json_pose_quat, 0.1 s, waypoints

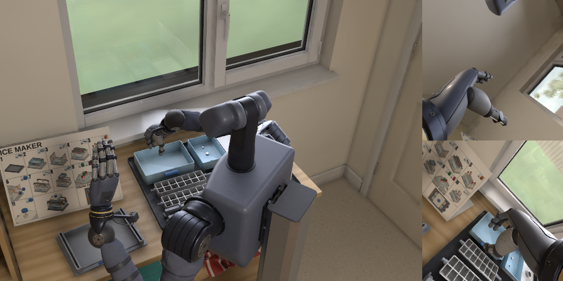R 540 -264 232, 0 1 -100, 95 -32 0, 39, tips 15 19 124, 24 73 125, 7 73 125, -10 40 67, -21 40 60. L 392 167 589, 73 -49 47, 56 4 -83, 96, tips 15 12 123, 21 -106 124, 4 -106 125, -13 -107 122, -28 -104 102. Base. Camera -402 930 1532, 39 -66 -64, -85 -53 3
{"right": {"position": [0.540, -0.264, 0.232], "rotation": [0.003, -0.814, -0.581, -0.001], "gripper": 0.039, "thumb": [0.015, 0.019, 0.124], "index": [0.024, 0.073, 0.125], "middle": [0.007, 0.073, 0.125], "ring": [-0.010, 0.040, 0.067], "little": [-0.021, 0.040, 0.060]}, "left": {"position": [0.392, 0.167, 0.589], "rotation": [0.527, -0.159, 0.491, -0.675], "gripper": 0.096, "thumb": [0.015, 0.012, 0.123], "index": [0.021, -0.106, 0.124], "middle": [0.004, -0.106, 0.125], "ring": [-0.013, -0.107, 0.122], "little": [-0.028, -0.104, 0.102]}, "base": [0.000, 0.000, 0.000]}

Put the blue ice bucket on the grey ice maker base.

{"right": {"position": [0.537, -0.289, 0.188], "rotation": [0.001, -0.817, -0.577, -0.002], "gripper": 0.031, "thumb": [0.015, 0.021, 0.124], "middle": [0.006, 0.072, 0.125], "ring": [-0.010, 0.040, 0.066]}, "left": {"position": [0.393, 0.168, 0.589], "rotation": [0.525, -0.159, 0.491, -0.677]}, "base": [0.001, 0.000, 0.000]}
